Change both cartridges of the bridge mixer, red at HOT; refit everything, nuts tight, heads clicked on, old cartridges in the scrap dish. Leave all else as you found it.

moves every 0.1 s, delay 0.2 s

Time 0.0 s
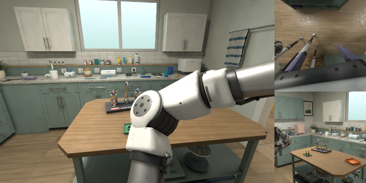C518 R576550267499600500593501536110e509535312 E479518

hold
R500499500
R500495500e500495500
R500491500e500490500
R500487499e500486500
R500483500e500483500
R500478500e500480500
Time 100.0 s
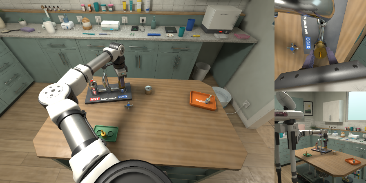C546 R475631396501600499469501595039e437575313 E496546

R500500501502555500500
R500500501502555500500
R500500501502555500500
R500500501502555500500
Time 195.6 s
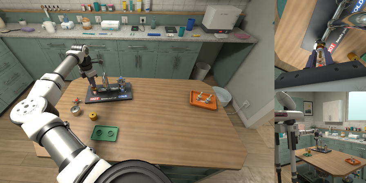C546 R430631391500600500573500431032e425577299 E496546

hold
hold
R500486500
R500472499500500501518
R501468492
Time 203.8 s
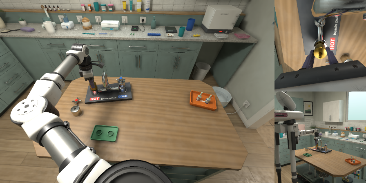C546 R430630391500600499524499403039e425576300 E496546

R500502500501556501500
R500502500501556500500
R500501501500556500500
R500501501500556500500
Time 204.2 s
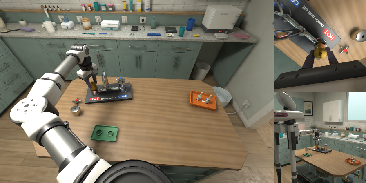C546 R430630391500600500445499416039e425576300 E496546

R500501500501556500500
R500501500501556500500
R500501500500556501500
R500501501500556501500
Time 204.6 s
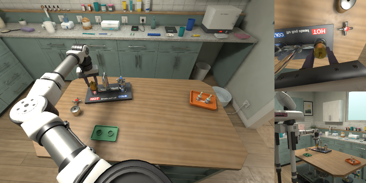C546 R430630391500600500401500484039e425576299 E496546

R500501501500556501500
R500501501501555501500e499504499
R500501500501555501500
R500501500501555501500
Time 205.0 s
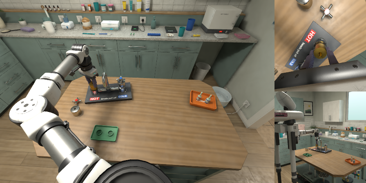C546 R430631391500600500421500562039e425576300 E496546

R500500501501555501500
R500500501501556501500
R500500501501556501500
R500500500501555501500
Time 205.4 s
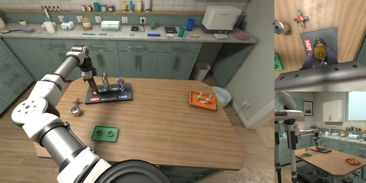C546 R430632391501600499491501600039e425578300 E496546

R500500500501555501500
R500500500501556500500
R500500500501556500500e499504499
R500500500501551500510
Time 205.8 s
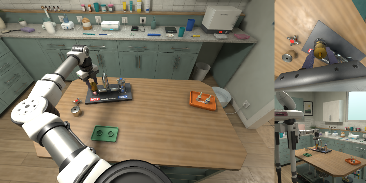C546 R430632391500600499567501574039e425577299 E496546

R500500500500532500509
R500500500500512500500
hold
hold
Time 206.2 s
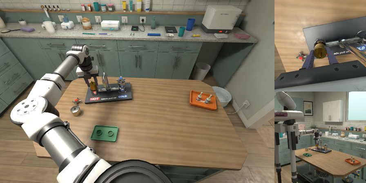C546 R430631391500600499599500515039e425577299 E496546

hold
R500500500500496500500
R500500500500477499500
R500500500500457499500
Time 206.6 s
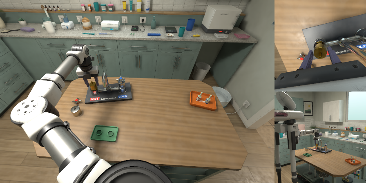C546 R430631391500600500599500513049e425577299 E496546

R500500500500447500500
R500500500500445500500
R500500500500445500500
R500500500500445499500
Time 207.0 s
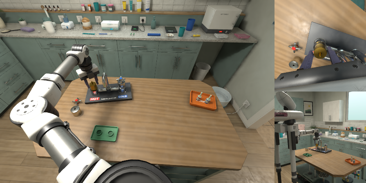C546 R430631391500600500572500569048e425577299 E496546

R500500500500445499500
R500500500500445499500
R500500500500445499500
R500500500500445500500e500504501
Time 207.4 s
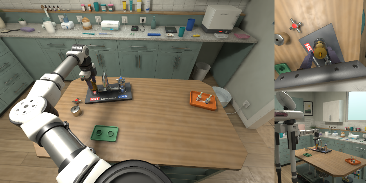C546 R430631391500600500509500600048e424576299 E496546

R500500500499445500500
R500500500500445499500
R500500500500445499500
R500500500500445499500
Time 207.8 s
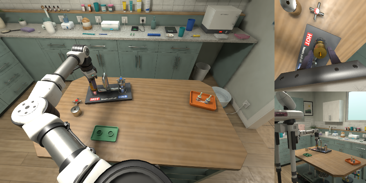C546 R430632391500600500426500567048e425578299 E496546

R500500500500445500500
R500500500500445500500
R500500500500445499500
R500500500500445499500
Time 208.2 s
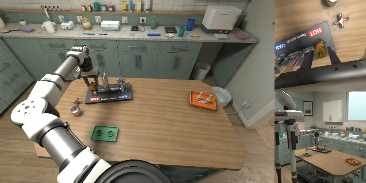C546 R430631391500600500400500492048e424577299 E496546

R500500500500445499500
R500500500499445500500
R500500500499445500500
R500500500500449500500
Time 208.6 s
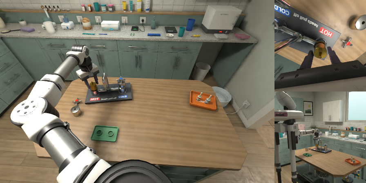C546 R430631391500600500438500422048e424577299 E496546

R500500500500468500500
hold
hold
R500500500500500500483
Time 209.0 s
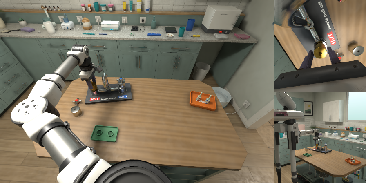C546 R430631391500600500492500400048e425577300 E496546

hold
hold
hold
hold
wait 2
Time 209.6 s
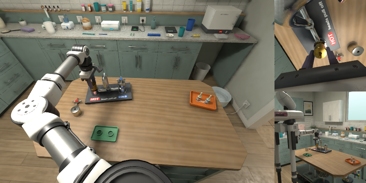C546 R430631391500600499492499400039e425577300 E496546

hold
R500500500500523500500
R500500500501546500500
R500500500501554500500
R500500500500554500500
R500500500501555500500
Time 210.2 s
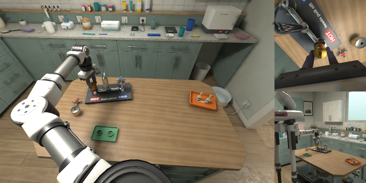C546 R430631391500600500460500408039e425577299 E496546

R500500500501555501500e499505500
R500500500500555501500
R500500500500555500500
R500500500500555501500
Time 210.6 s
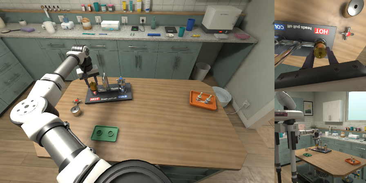C546 R430631391500600500406500466039e425577299 E496546

R500500500501555501500
R500500500501555501500
R500500500500555501500
R500500500500555501500
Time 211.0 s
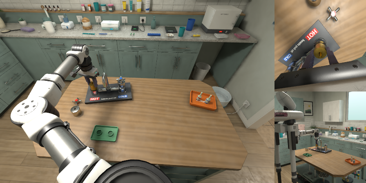C546 R430631391500600500411500545039e425577299 E496546

R500500500501556501500
R500500500501556501500
R500500500501555501500
R500500501501555501500
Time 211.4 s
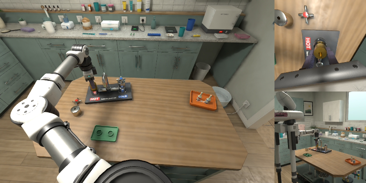C546 R430631391500600500472501596039e425577299 E496546

R500500501501555500500
R500500501501555500500
R500500500501555500500
R500500500501555500500
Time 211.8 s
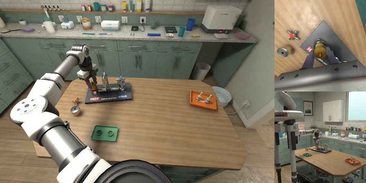C546 R430631391500600499551500586039e425576300 E496546

R500500501501551500510
R500500501501532500509
R500500501501512500500
hold
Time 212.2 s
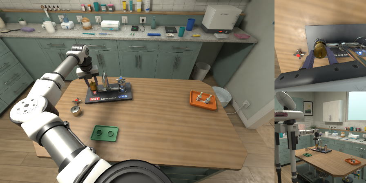C546 R430631391500600499597500523039e425576300 E496546

R500500500
hold
R500500500500496500500
R500500500500477500500e500504501
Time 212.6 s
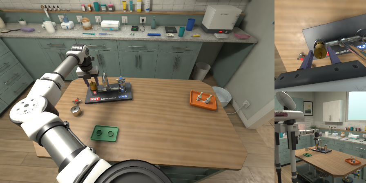C546 R430631391500600500599500513048e425576299 E496546

R500500500500457500500
R500501500500447499500
R500501500500445499500
R500500500500445499500
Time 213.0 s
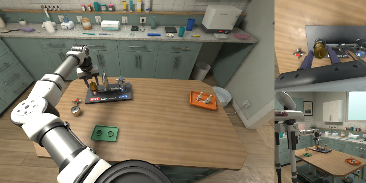C546 R430631391500600500590500544048e425577299 E496546

R500500500500445499500
R500500500499445499500
R500500500499445500500
R500500500500445500500
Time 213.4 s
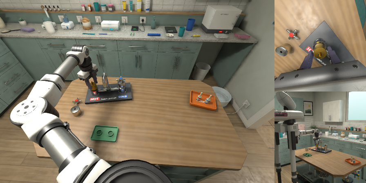C546 R430632391500600501529499596048e424577299 E496546

R500500500500445500500
R499500500500445499500
R500500500500445499500
R500500500500445500500
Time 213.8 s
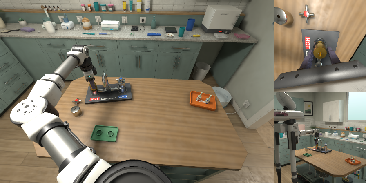C546 R430632391500600500459500591048e425577299 E496546

R500499500500445500500e500504501
R500499500500445499500
R500501500500445499500
R500501500500445500500
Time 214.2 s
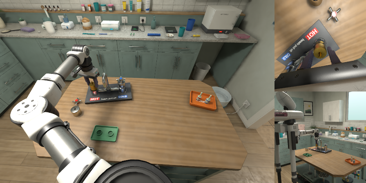C546 R430632391499600500403499523048e425577299 E496546

R500500500500445500500
R500500500500445499500
R500500500500445499500
R500500500500445499500
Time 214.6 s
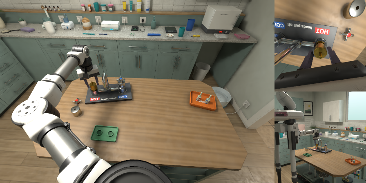C546 R430632391500600500417500444048e425578299 E496546

R500500500500449500500
R500500500499468500500
hold
R500500500500498500500
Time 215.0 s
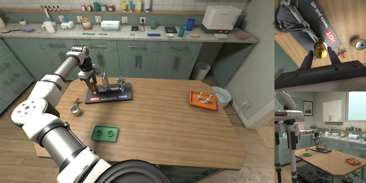C546 R430632391500600500482500402048e424578299 E496546

R500500499500500500483
hold
R500500500
hold
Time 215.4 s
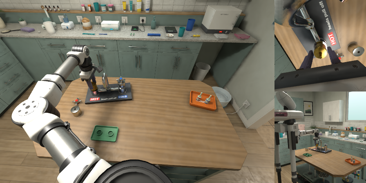C546 R430632391500600500492500400048e425578300 E496546

hold
hold
hold
hold
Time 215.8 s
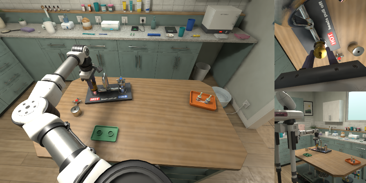C546 R430632391500600499492499400039e425578300 E496546

R500500500500523500490
R500500500501545500500
R500500500501554500500
R500500500501555501500
R500500500501555501500
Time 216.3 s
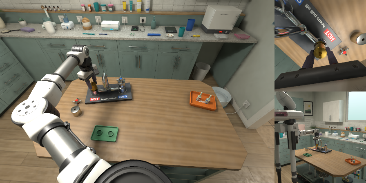C546 R430632391500600499452500412039e425578299 E496546

R500500500501555500500
R500500500500555500500
R500500500500555501500
R500500500501555501500
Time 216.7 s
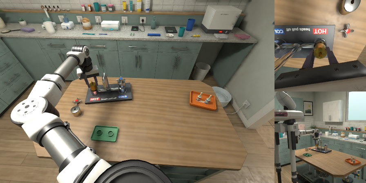C546 R430632391500600500403500476039e425577299 E496546

R500500500501555501500e499504500
R500500500501555501500
R500500500501555501500
R500500500501555501500
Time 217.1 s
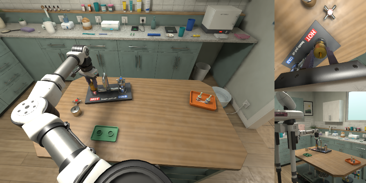C546 R430632391500600500416500554039e425577299 E496546

R500500500501555501500
R500500500501555501500
R500500500501555501500
R500500501502555501500
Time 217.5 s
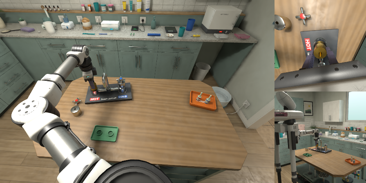C546 R430632391501600499482501598039e425577300 E496546

R500500501502555501500
R500500501502556500500
R500500501502556500500
R500500501502555500500
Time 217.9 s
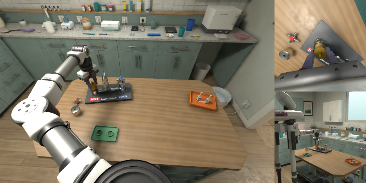C546 R430632391500600499560501580039e425577300 E496546

R500500501501551500510
R500500501501532500500
R500500501501512500500
hold
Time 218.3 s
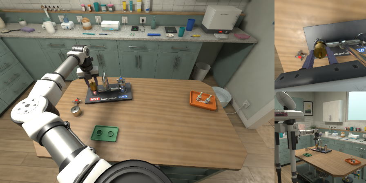C546 R430632391500600499599500517039e425576300 E496546

R500500500500496500500
R500500499500477499500e499503498
R500500499500457499500
R499500500500447499500
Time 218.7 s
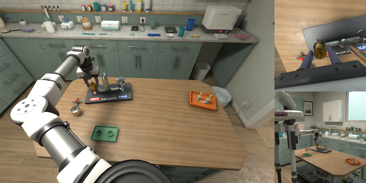C546 R430632391500600500598500519049e425576300 E496546

R500500501500445500500
R500500500500445500500
R500500500500445499500
R500500500500445499500
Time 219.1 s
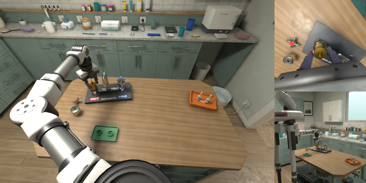C546 R430631391500600500565500576049e425576299 E496546

R500500500500445499500
R500500500500445499500
R500500499499445499500e500505500
R500500500499445499500
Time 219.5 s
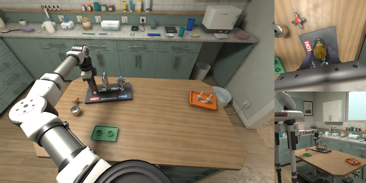C546 R430631391500600501479499598049e424576299 E496546

R500501500500445500500
R500501500500445500500
R500500500500445500500
R500500500500445499500
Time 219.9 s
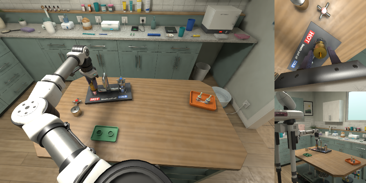C546 R430632391500600500420500560049e424578299 E496546

R500500500500445499500
R500500500500445499500
R500500500500445500500
R500500500499445500500
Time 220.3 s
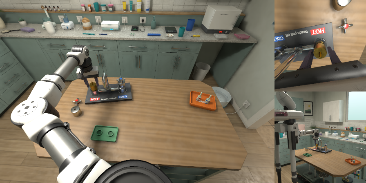C546 R430632391500600500404500472049e424578299 E496546

R500500500499445499500
R500500500500445499500
R500500500500449500500
R500500500500468500500
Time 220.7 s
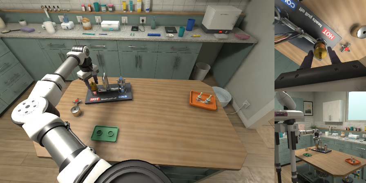C546 R430632391500600500455500411049e425577300 E496546

R500500500500488500500
hold
R500499500500500500483
hold
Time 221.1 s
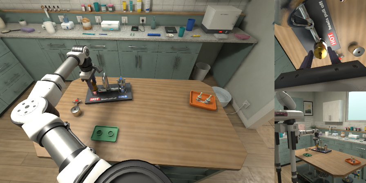C546 R430632391500600500493500400049e425577299 E496546

R500500500
hold
hold
hold
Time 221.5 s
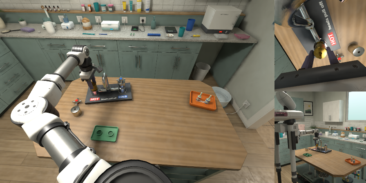C546 R430632391500600500492500400040e425577299 E496546

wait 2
R500500500500522500490
R500500500500544501500e500504500
R500500500500553501500
R500500500500553500500
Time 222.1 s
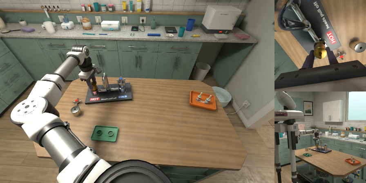C546 R430632391500600500471500404039e425577299 E496546

R500500500500553500500
R500500500500553501500
R500500500500553501500
R500500500501553501500
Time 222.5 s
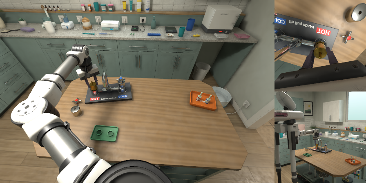C546 R430631391500600500412500453039e425577299 E496546

R500500500501553501500
R500500500500553501500
R500500500500553501500
R500500500501554501500
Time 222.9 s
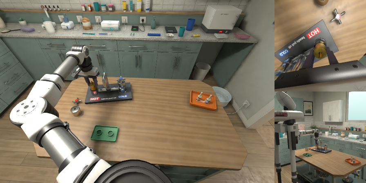C546 R430631391500600500405500530039e424577299 E496546

R500500500501554501500
R500500500501553501500
R500500501501553501500
R500500501501553501500
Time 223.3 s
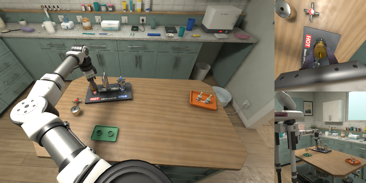C546 R430631391501600499454501589039e425577299 E496546

R500500501502553501500
R500500501502553501500
R500500500502553501500
R500500500501553500500e499503499
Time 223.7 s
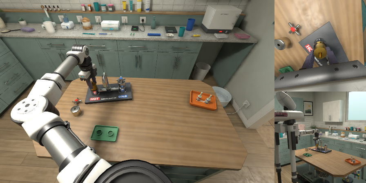C546 R430632391500600499531501595039e425576300 E496546

R500500500501550500500
R500500500501545500500
R500500500501539500500
R500500500500532500500
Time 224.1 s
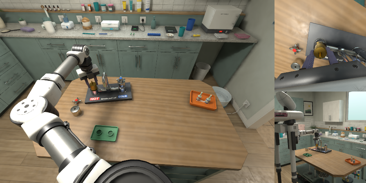C546 R430631391500600500587500549039e425577299 E496546

R500500500500519500500
hold
hold
R500500500500502500514
